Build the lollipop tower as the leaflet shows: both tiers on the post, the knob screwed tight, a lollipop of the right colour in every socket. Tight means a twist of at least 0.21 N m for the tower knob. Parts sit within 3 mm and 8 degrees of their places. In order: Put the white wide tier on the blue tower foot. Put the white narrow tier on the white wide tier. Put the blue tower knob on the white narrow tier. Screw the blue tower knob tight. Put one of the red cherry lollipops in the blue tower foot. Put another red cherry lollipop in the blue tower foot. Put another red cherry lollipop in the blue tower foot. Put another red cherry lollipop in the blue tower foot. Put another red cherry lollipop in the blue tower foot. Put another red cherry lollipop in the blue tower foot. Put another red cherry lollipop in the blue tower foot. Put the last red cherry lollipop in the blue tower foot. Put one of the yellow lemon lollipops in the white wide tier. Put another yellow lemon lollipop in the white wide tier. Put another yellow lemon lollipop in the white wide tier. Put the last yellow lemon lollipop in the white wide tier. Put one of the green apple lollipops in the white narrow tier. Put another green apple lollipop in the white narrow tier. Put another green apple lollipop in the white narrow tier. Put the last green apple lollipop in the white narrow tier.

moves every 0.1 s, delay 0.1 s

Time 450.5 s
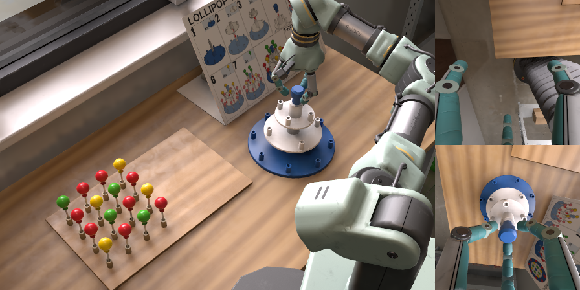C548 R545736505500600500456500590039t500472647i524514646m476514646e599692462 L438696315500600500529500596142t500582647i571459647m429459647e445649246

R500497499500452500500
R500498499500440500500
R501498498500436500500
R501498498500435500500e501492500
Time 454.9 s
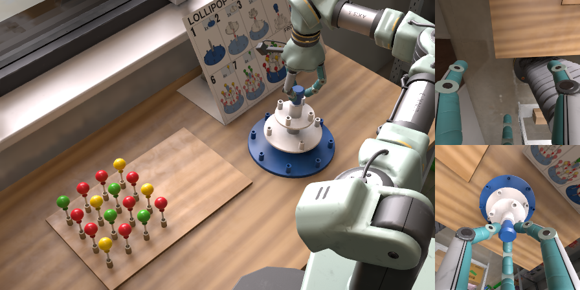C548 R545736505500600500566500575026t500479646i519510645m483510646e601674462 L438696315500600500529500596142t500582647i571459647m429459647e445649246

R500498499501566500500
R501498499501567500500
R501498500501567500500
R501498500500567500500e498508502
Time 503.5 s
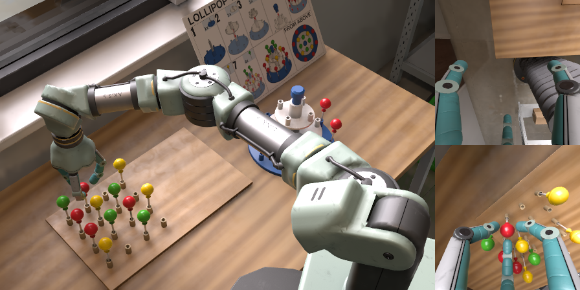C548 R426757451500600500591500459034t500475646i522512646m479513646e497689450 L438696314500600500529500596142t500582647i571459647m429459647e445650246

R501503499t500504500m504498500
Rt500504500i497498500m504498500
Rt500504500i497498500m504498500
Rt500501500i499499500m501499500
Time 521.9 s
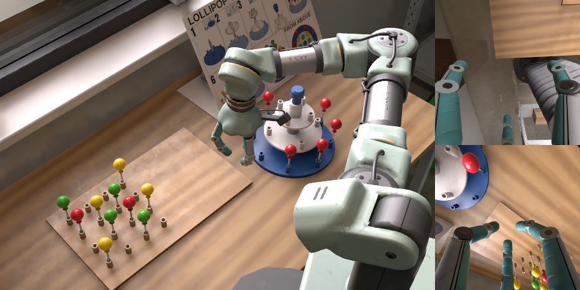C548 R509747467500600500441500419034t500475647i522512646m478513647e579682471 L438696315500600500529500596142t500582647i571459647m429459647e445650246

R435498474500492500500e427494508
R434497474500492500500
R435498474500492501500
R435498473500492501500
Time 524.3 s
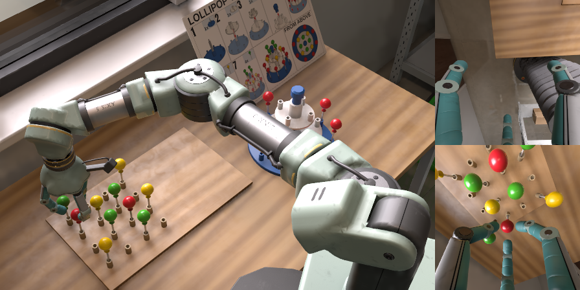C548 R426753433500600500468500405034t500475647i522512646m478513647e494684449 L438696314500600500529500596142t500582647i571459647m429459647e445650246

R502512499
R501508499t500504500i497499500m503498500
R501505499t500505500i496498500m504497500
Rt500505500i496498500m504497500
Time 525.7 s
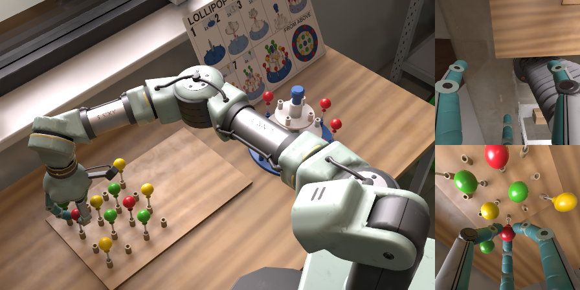C548 R426758433500600500468500405020t500482646i516509646m485509646e494687448 L438696314500600500529500596142t500582647i571459647m429459647e445650246

hold
hold
R501485499
R502469500
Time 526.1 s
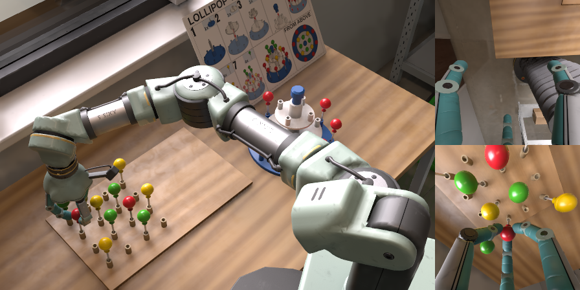C548 R426758433500600500468500405020t500482646i516509646m484509646e494687449 L438696314500600500529500596142t500582647i571459647m429459647e445650246

R504450502
R510440505
R519437512
R529441519
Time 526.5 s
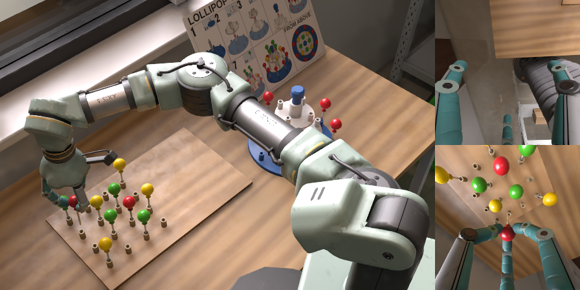C548 R427745434500600500468500405020t500482646i516509646m484509646e496679450 L438696314500600500529500596142t500582647i571459647m429459647e445650246

R540454528500499500500
R548467535500498500500
R554483539500497499500e550488526
R556493541500497499500
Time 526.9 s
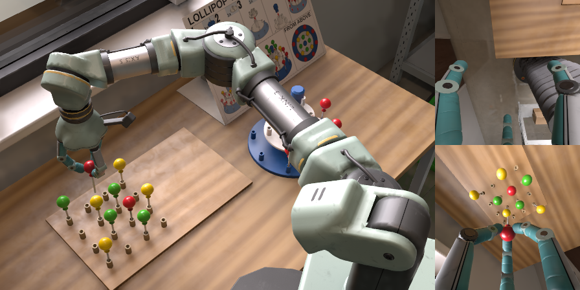C548 R438728443499600500469500405020t500482646i516509646m484509646e508669459 L438696314500600500529500596142t500582647i571459647m429459647e445650246

R558502540500497499500
R557506540500497500500
R557508540500497500500
R557508541500497500500
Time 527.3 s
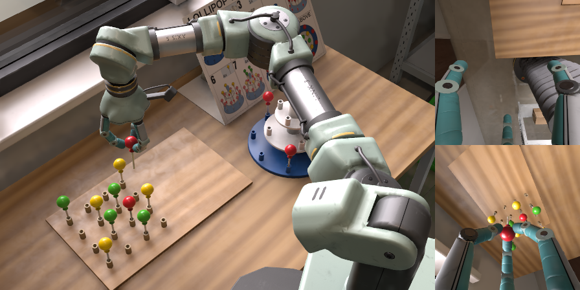C548 R458727458500600500473500404020t500482646i516509646m484509646e528669468 L438696315500600500529500596142t500582647i571459647m429459647e445650246

R557508541500497499500
R557509540500497499500
R557509539500497499500
R557509540501497500500
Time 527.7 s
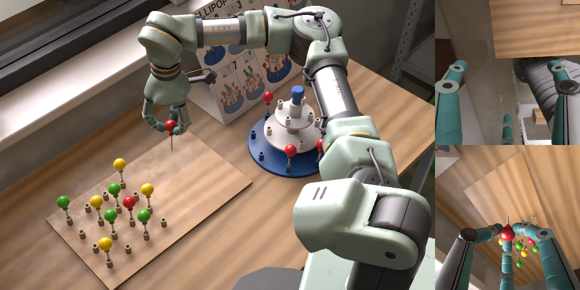C548 R477731474500600500476500403020t500482646i516509646m484509646e548672473 L438696315500600500529500596142t500582647i571459647m429459647e445650246

R556508540501497500500
R557509540501497500500
R556511539500497499500
R556513539500497499500
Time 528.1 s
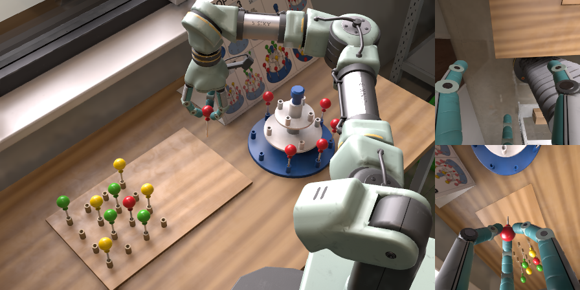C548 R496734489499600500480500402020t500482646i516509646m484509646e566677473 L438696315500600500529500596142t500582647i571459647m429459647e445650246

R554518539
R551523536
R541529528
R528530519501499500500
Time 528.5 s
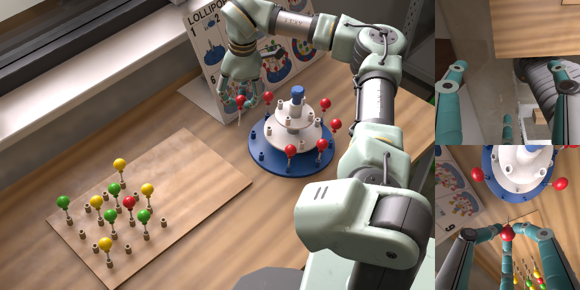C548 R514741503500600499483499402020t500482646i516509646m484509646e577681471 L438696315500600500529500596142t500582647i571459647m429459647e445650246

R515521509
R506510503
R501502499
hold
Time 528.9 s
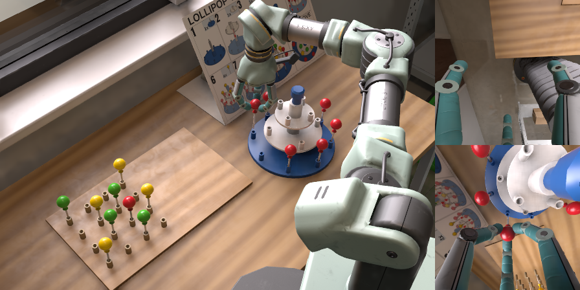C548 R521750509500600500484500401020t500482646i516509646m484509646e581683470 L438696315500600500529500596142t500582647i571459647m429459647e445650246

hold
R501499499
hold
hold
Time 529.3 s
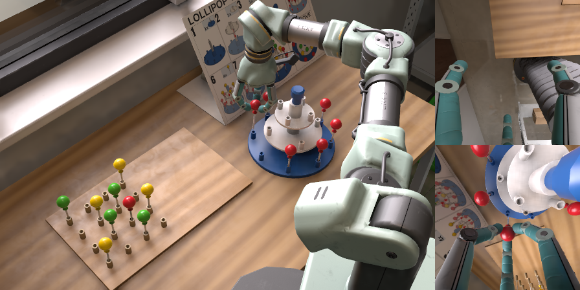C548 R521750509500600500484500401020t500482646i516509646m484509646e581683470 L438696315500600500529500596142t500582647i571459647m429459647e445650246

hold
hold
hold
R500498498
R500497498
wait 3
R499502498501500498500
R498506498502500497500
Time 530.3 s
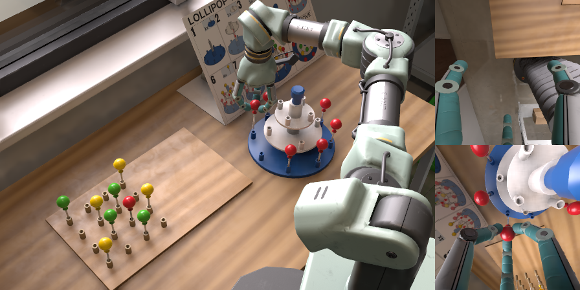C548 R521750509500600500483500401020t500482646i516509646m484509646e581683470 L438696315500600500529500596142t500582647i571459647m429459647e445650246

R498511498502500497500
R499514499i490494495
R500515499
R500514499t500505498i493496496m506496497
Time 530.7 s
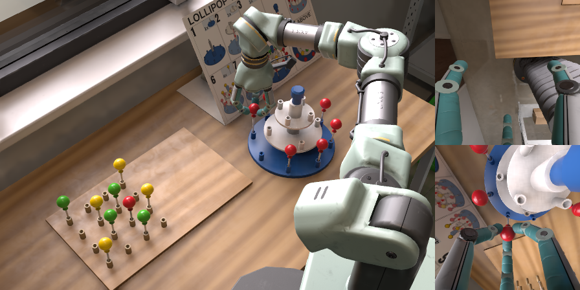C548 R521754508503600502483503401020t500482646i516509646m484509646e579683471 L438696315500600500529500596142t500582647i571459647m429459647e445650246

R500509498t500502499i497499499m502498499
R500504499t500499500i501501500m499500500
Rt500498500i502501500m498501500
Rt500497500i503502500m498502500
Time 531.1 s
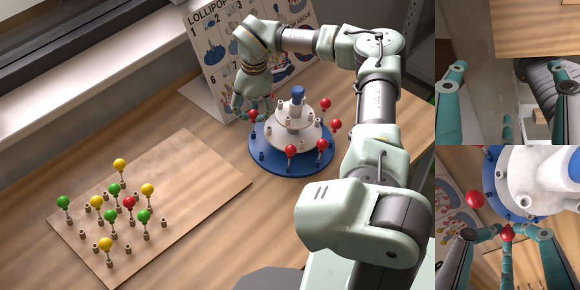C548 R520758508503600502483503401022t500481646i517509646m483509646e578683471 L438696315500600500529500596142t500582647i571459647m429459647e445650246

Rt500496500i504502500m497502500
Rt500495500i504502500m496503500
Ri503502500
R501497498t500497500
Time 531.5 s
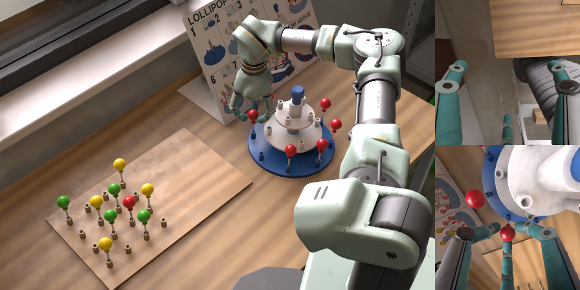C548 R520758509503600502483503401030t500477646i521511646m480511646e578683471 L438696315500600500529500596142t500582647i571459647m429459647e445650246

R501488498499500501500
R499479496498500503500t500500501
R489474488t500504499i495498498m505497498
R477475477499498502500t500499500i500501500m500500501
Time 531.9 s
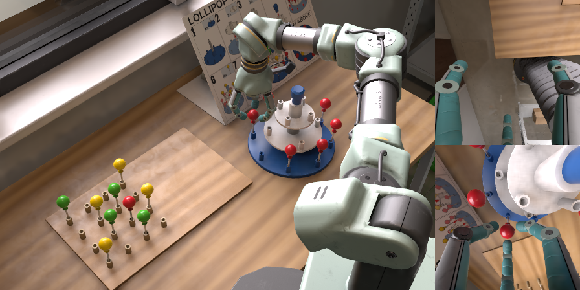C548 R520755508502600501483501401035t500474646i522513646m478513646e579683471 L438696315500600500529500596142t500582647i571459647m429459647e445650246

R463480465500494501500t500499500i500500501m499500501
R455485457500489500500t500499501
R450490453500485500500e468490507 Le499501502
R449494451500483500500
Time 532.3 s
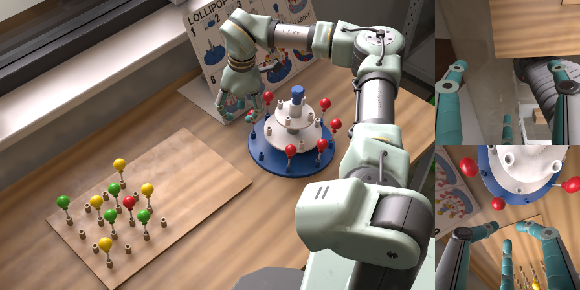C548 R510748498500600500489500401034t500474647i522513647m479512647e575682472 L438696315500600500529500596142t500582647i571459647m429459647e445650246

R449495451500482500500
R450497451499482500500
R449497451499482500500
R449497451499482501500
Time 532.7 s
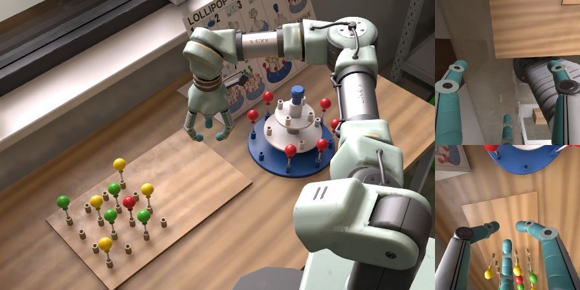C548 R492747481501600501511501401033t500475647i522512647m478512647e562678473 L438696315500600500529500596142t500582647i571459647m429459647e445650246

R449497450500482501500
R449498451500482501500e442490494
R449498450500482500500
R449499451500482500500
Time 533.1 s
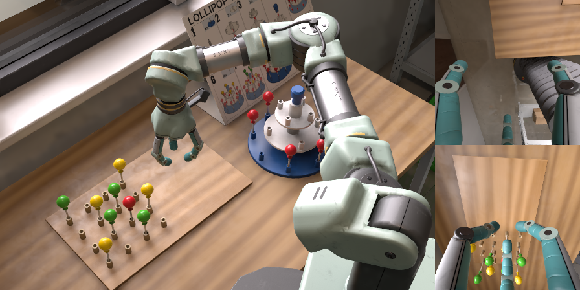C548 R475747464500600500532500405033t500475647i522512647m478512647e544675472 L438696315500600500529500596142t500582647i571459647m429459647e445650246

R451501453500485500500
R456504457500489501500
R468506467
R481508479
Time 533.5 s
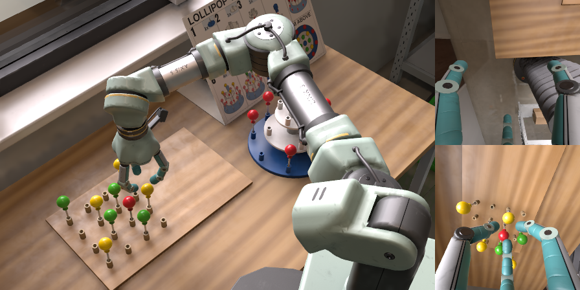C548 R458748447501600501549500413033t500475647i522512647m478512647e523673467 L438696315500600500529500596142t500582647i571459647m429459647e445650246

R492506491
R498503497
hold
hold
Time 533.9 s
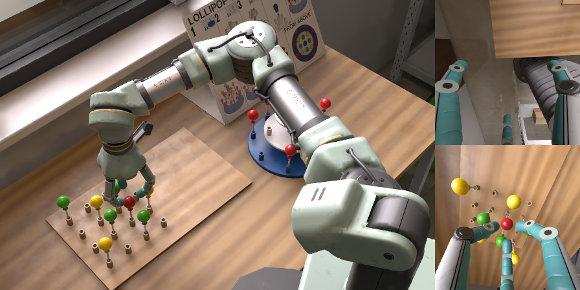C548 R452750441500600500551500414033t500475647i522512647m478512647e518675464 L438696314500600500529500596142t500582647i571459647m429459647e445650246

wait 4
R501499500
hold
hold
R501506500
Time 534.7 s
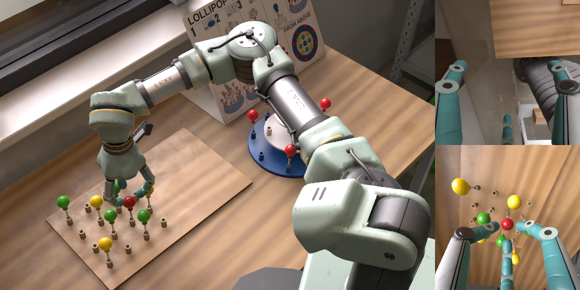C548 R452750442500600500551500414033t500475647i522512647m478512647e518675464 L438696314500600500529500596142t500582647i571459647m429459647e445650246

R501512500500499500500
R501517500
R501516499
R501512499500500500500
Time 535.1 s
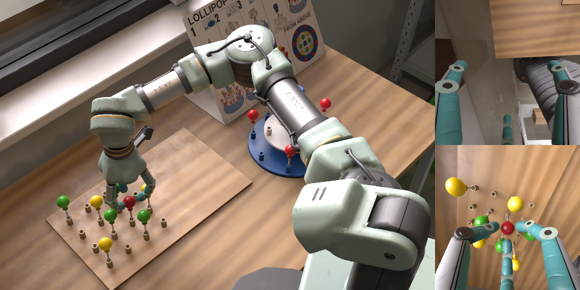C548 R452755442500600500551500414033t500475647i522512647m478512647e517677464 L438696314500600500529500596142t500582647i571459647m429459647e445650246

R501508499t500505500i496498500m504498500
R501504499t500506500i495497500m505498500
R501502500t500506500m505497500
Rt500505500i495497500m505497500
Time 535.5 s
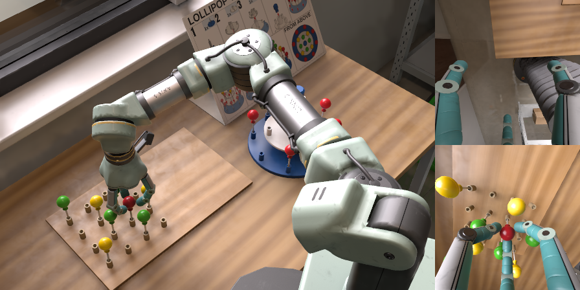C548 R452758442500600500551500414025t500480647i518510647m482511647e517679464 L438696315500600500529500596142t500582647i571459647m429459647e445650246

Rt500503498i496498498m504498498
R501499499t500506497i492496496m508496496
Rt500509495i489494493m511494493
Rt500508496i489494494
